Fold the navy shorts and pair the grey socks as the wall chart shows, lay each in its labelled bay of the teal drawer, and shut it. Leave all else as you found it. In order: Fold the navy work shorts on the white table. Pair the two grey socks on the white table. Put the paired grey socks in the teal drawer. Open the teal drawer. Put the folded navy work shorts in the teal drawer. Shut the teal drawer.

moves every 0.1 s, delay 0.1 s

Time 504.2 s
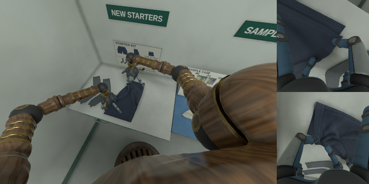C557 R480708425500600500434500425028t500474677i644500659m500522675r356500659e564621362 L426732365500600500437500423090t500554679i646500657m500445679r354500657e366618291 E478556

R493500505500517500500 L494500500
R493501505500517500500 L495500500
R493501505501517500500 L495499500
R493502505501516500500 L494499501
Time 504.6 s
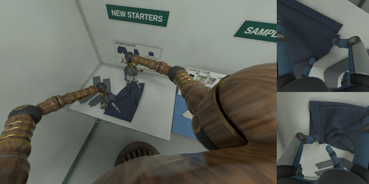C557 R477709428500600499416500445039t500470679i646500657m500529679r354500658e558623363 L424732366500600500437500423090t500554679i646500657m500445679r354500657e365618291 E478556

R494505505500516500500 L494500501
R494508505500516500500 L495500501
R494510504501516500500e482500501 L495499500e501498502
R494512504501516500500 L495499500e501497502
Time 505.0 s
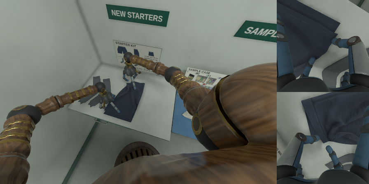C557 R475711430500600499406500465040t500470679i646500657m500529679r354500658e552624362 L422732367500600500437500423090t500554679i646500657m500445679r354500657e364618290 E478556

R495513504501516500500 L495499501
R495514504500516500500 L495499501m499501500
R495512504500514500500 L495499501
R496510502501511500500 L496500500
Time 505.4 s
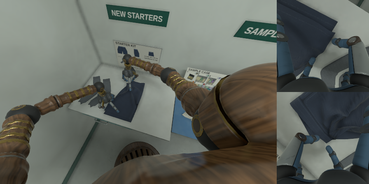C557 R472719433500600499400500493040t500470679i646500657m500529679r354500658e546625362 L419732367500600500437500423090t500554679i646500657m500445679r354500657e364617290 E478556

R498507501501508500500 L497499500500500499500
R498504500501505500500 Lm501500500
R499502499501503500500 L500499499
hold
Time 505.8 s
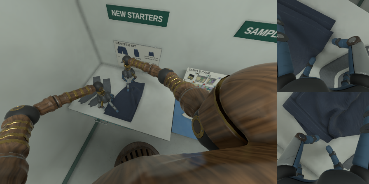C557 R471722434500600499400500504040t500470679i646500657m500529679r354500658e542626361 L418732368501600500437500423089t500554679i646500657m500445679r354500657e364617290 E478556

R501499499
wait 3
R501500499 L500499499
R501502499500499500500
R500505499500498500500
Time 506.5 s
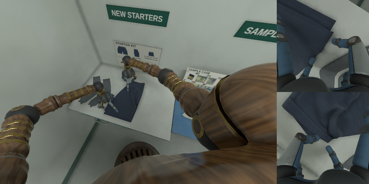C557 R471722434500600500400500504040t500470679i646500657m500529679r354500658e542626361 L418732368501600500437500423089t500554679i646500657m500445679r354500657e364618290 E478556

R500507499500498500500
R500509499500498500500
R499510499500497500500
R500511500501497500500
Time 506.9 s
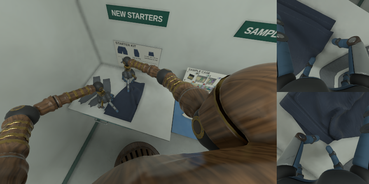C557 R471726435500600499400500501040t500470679i646500657m500529679r354500658e539627360 L418732368501600500437500423089t500554679i646500657m500445679r354500657e363617290 E478556

R500510500501497500500
R500509499
R500507499500498500500
R501505499500498500500
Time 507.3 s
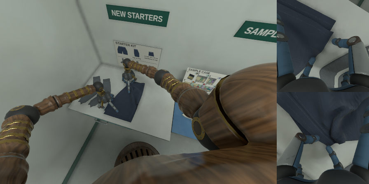C557 R470731435500600500400500497040t500470679i646500657m500529679r354500658e535627359 L418732368501600500437500423089t500554679i646500657m500445679r354500657e364617290 E478556

R500502499
R500501499
hold
hold
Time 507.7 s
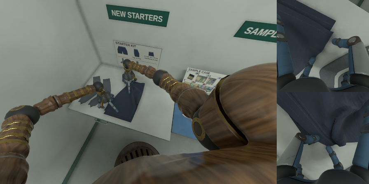C557 R470733435500600499400500495040t500470679i646500657m500529679r354500658e533627359 L418732368501600500437500423089t500554679i646500657m500445679r354500657e364617290 E478556

hold
R501500498
hold
R501500498
R501501498
hold
hold
Rt500499501
hold
R500501498
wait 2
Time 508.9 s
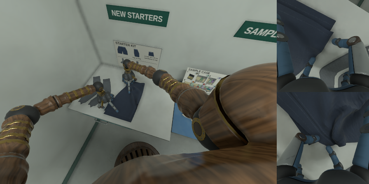C557 R470733436501600500400501495039t500471679i646500657m500529679r354500658e533627359 L418732368501600500437500423089t500554679i646500657m500445679r354500657e364618290 E478556

Rt500499500
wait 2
R501501498t500499501
R502501498t500504500m500495500
R503501498
R504501498t500505500m500495500
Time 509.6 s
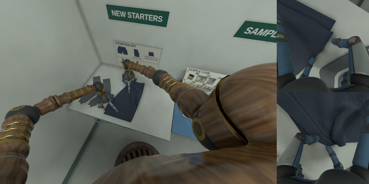C557 R470733436501600500400501495038t500471679i646500657m500529679r354500658e533627359 L418732368501600500437500423089t500554679i646500657m500445679r354500657e364618290 E478556

R503501498t500504500m500495500
R503501498t500504501m500495500
R503501498t500504501m500494500
R503501498t500505500m500494499
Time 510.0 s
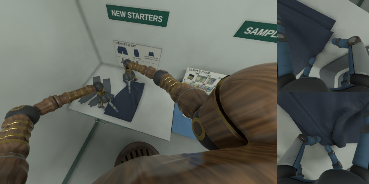C557 R471733436501600500400501495027t500477679i646500657m500523679r354500658e534628359 L418732368501600500437500423089t500554679i646500657m500445679r354500657e363618290 E478556

R503502498t500505500m500494500
R503502498t500505500m500494500
R503501498t500499500m500494500
R504501497t500498500m500493499
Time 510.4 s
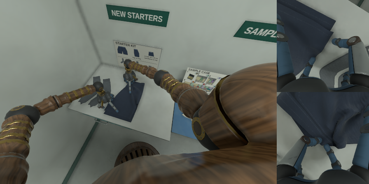C557 R473733436501600500400501495015t500483679i646500657m500517680r354500658e535628359 L418732368501600500437500423089t500554679i646500657m500445679r354500657e363618290 E478556

R504501497m500493499
R505501498m500493499
R505501498m500493500
R504501498m500492501
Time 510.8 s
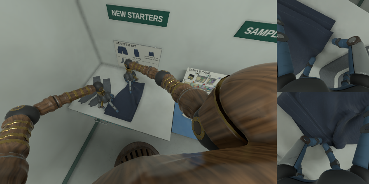C557 R474733436500600500400500495008t500483678i646500657m500510680r354500658e537629359 L418732368501600500437500423089t500554679i646500657m500445679r354500657e364618290 E478556

Rt500499501m500492500
R503503498500500500500t500510495i497500503m500482487r503500503
R503503498t500522487i493500506m500467473r506500505
R502501498t500528481i492500506m500458462r508500506
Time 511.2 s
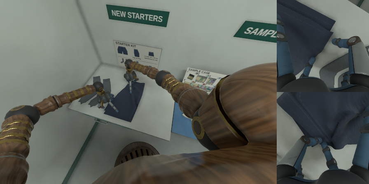C557 R474733436500600500400500495000t500483678i646500658m500503681r355500658e538629359 L418732368501600500437500423089t500554679i646500657m500445679r354500657e364618290 E478556

Ri492500506m500457463r508500506
Ri492500506r508500506
Ri492500505r508500505
Ri492500505r508500505
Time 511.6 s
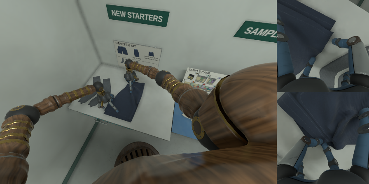C557 R474733436500600500400500495000t500487677i636500666m500505680r365500666e538629359 L418732368501600500437500423089t500554679i646500657m500445679r354500657e364618290 E478556

R502501498i492500505r508500505
Ri492500505r508500505
Ri492500505r508500505
Ri491500504r509500504
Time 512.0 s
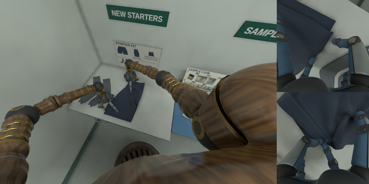C557 R474733436500600500400500495000t500487676i626500672m500505680r375500672e538629359 L418732368501600500437500423089t500554679i646500657m500445679r354500657e364618290 E478556

Ri493500504r507500504
Ri494500503
Rr502500501
hold
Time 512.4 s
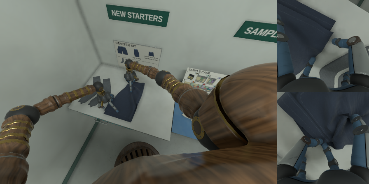C557 R474733436500600500400500495000t500487676i618500676m500505680r383500677e538629359 L418732368501600500437500423089t500554679i646500657m500445679r354500657e364618290 E478556

hold
hold
R501498498
R502498498
R503497498500501500500
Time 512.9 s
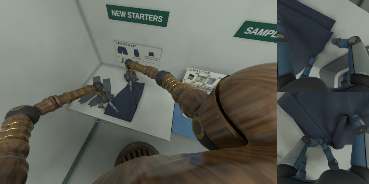C557 R474733436500600500400500495000t500487677i617500677m500505680r384500677e538629359 L418732368501600500437500423089t500554679i646500657m500445679r354500657e364618290 E478556

R503494498500502500500
R503492499500502500500
R503491499500502500500
R503490500501502500500
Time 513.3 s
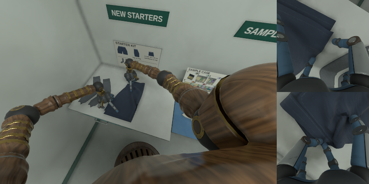C557 R475731436500600500400500498000t500487677i616500677m500505680r384500677e540629359 L418732368501600500437500423089t500554679i646500657m500445679r354500657e363617290 E478556

R503491500501502500500
R505492501500503500500
R505492502499505500500
R505492503499506500500
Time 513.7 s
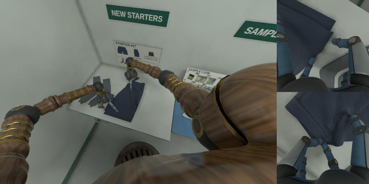C557 R477727437500600500400500502000t500487677i616500677m500505680r384500677e543629359 L418732368501600500437500423089t500554679i646500657m500445679r354500657e363617290 E478556

R505492503500505499500
R506493503500504499500
R505494503500503500500
R504496503500503500500
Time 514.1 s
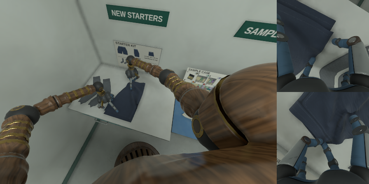C557 R479725439501600499400501510000t500487677i616500677m500505680r384500677e544627360 L418732368501600500437500423089t500554679i646500657m500445679r354500657e363617290 E478556

R503497501501502500500
hold
R501498499
hold
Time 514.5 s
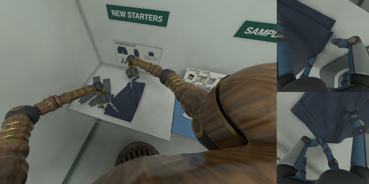C557 R480724439500600500401500512000t500487677i616500677m500505680r384500677e544627360 L418732368501600500437500423089t500554679i646500657m500445679r354500657e363617290 E478556

hold
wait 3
R501498498
hold
R501499498
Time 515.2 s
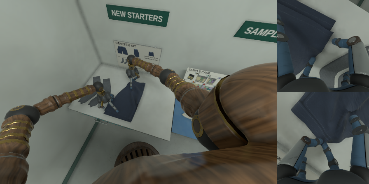C557 R480724440500600500401500512000t500487677i616500677m500505680r384500677e545627361 L418732368501600500437500423089t500554679i646500657m500445679r354500657e363617290 E478556

hold
hold
R501497500500501500500
R502496502500502500500
R504495504500502500500
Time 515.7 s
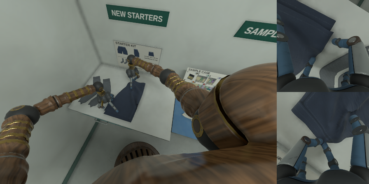C557 R480724440500600500401500513000t500487677i616500677m500505680r384500677e545627361 L418732368501600500437500423089t500554679i646500657m500445679r354500657e363617290 E478556

R504494505500502500500
R504494506500503500500
R505495507500504500500
R504496507500504500500
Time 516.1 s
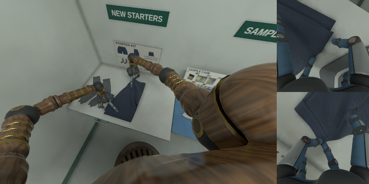C557 R482722443500600500401500517000t500487677i616500677m500505680r384500677e544625362 L418732368501600500437500423089t500554679i646500657m500445679r354500657e363617290 E478556

R503497505500503500500
R502498503501503500500
R502499501501504500500
R501501499500503500500
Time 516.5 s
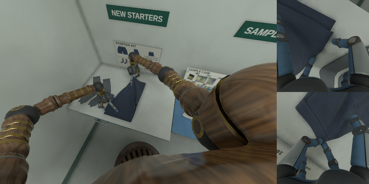C557 R483721446500600500403500522000t500487677i616500677m500505680r384500677e542624362 L418732368501600500437500423089t500554679i646500657m500445679r354500657e364617290 E478556

R500504499500503500500
R498509499501503500500
R498512499501503500500
R498512499500502500500
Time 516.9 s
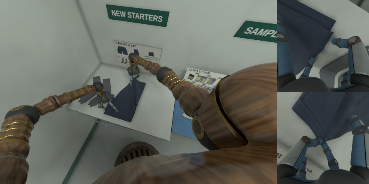C557 R483725446500600500404500527000t500487677i616500677m500505680r384500677e539624362 L418732368501600500437500423089t500554679i646500657m500445679r354500657e363617290 E478556

R498511499500502500500
R499508498
R499505498501501500500
R500502498
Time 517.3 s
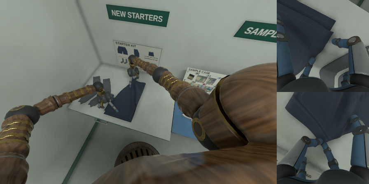C557 R482730447500600500404500530000t500487677i616500677m500505680r384500677e533624361 L418732368501600500437500423089t500554679i646500657m500445679r354500657e364617290 E478556

hold
hold
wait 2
R501498497
hold
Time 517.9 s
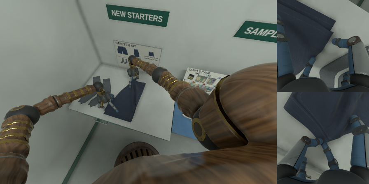C557 R482730447500600500405500530000t500487677i616500677m500505680r384500677e532624361 L418732368501600500437500423089t500554679i646500657m500445679r354500657e364617290 E478556

hold
R501498495
R501498493
R502499491
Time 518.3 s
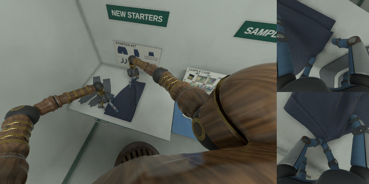C557 R482730446500600500405500530000t500487677i616500677m500505680r384500677e533624361 L418732368501600500437500423089t500554679i646500657m500445679r354500657e364617290 E478556

R502500491
R502500492
R502498494
R501498495
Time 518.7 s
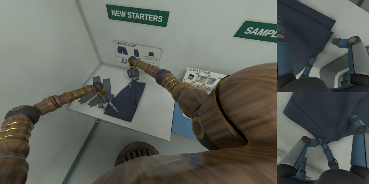C557 R482731443500600500405500530000t500487677i616500677m500505680r384500677e537627360 L418732368501600500437500423089t500554679i646500657m500445679r354500657e363617290 E478556

hold
R501499498499500500500
hold
hold
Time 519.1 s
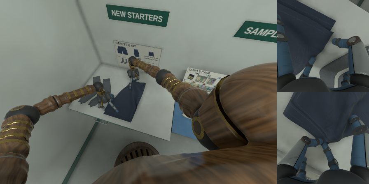C557 R482731443500600500405500530000t500487677i616500677m500505680r384500677e538627360 L418732368501600500437500423089t500554679i646500657m500445679r354500657e363617290 E478556

Rt500524483m500458464
Rt500515489i508500496m500471476r492500496
Rt500498498i517500491m500501493r483500491
Rt500485502i521500487m500526502r478500487
Rt500482504i518500488m500526500r478500485
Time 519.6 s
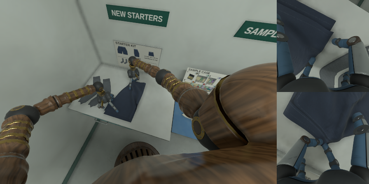C557 R482731443500600499405500530002t500486675i628500671m500507677r372500671e538627360 L418732368501600500437500423089t500554679i646500657m500445679r354500657e363617290 E478556

Rt500486504i514500489
Rt500496501i509500492m500508500
Ri505500496m500501500r497500497
hold
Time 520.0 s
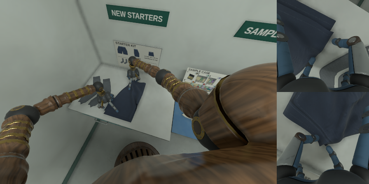C557 R482731443500600499405500530042t500469679i644500659m500531679r355500659e538627360 L418732368501600500437500423089t500554679i646500657m500445679r354500657e363617290 E478556

Rr499500499
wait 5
R500496498500499500500 L500497499
R500494498 L499495499500499501500
R501491498501498501500e500496504 L499492499500498501500
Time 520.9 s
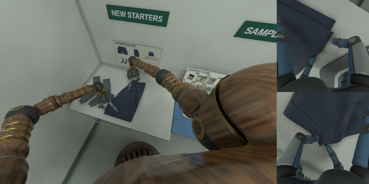C557 R482730443500600499404500529041t500470679i646500657m500530679r354500657e538627360 L418732368501600500437500423089t500554679i646500657m500445679r354500657e363617290 E478556

R501489498501498501500e503494504 L499490498500498500500
R502487498500497500500e501494504 L497487499500498500500
R500485497500496500500 L497485499500497500500
R501484498500496500500 L497484500500497500500
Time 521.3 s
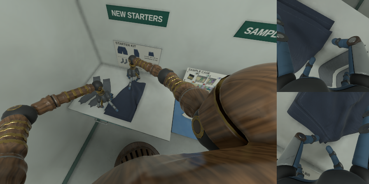C557 R482726443500600500403500526041t500470679i646500657m500530679r354500657e542626361 L417728368500600500439500421089t500554679i646500657m500445679r354500657e362615289 E478556

R501484498500496500500 L496484500500497500500
R502485496500492500500 L496484500500496500500
R504485495500488500500 L496484500500495500500
R507484492500486500500 L496483501500495500500e498492503
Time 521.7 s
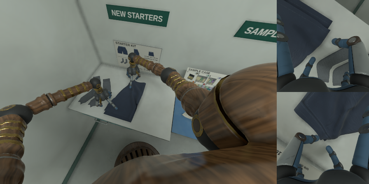C557 R483720442500600501401500517041t500470679i646500657m500530679r354500657e547625362 L416721368500600500444500417089t500554679i646500657m500445679r354500657e359613288 E478556

R511483489500484500500 L496483502500494500500
R514484486499483500500 L496483503500494500500
R517484483499484500500 L496484503500494500500
R520484480499484500500 L496483504500494500500
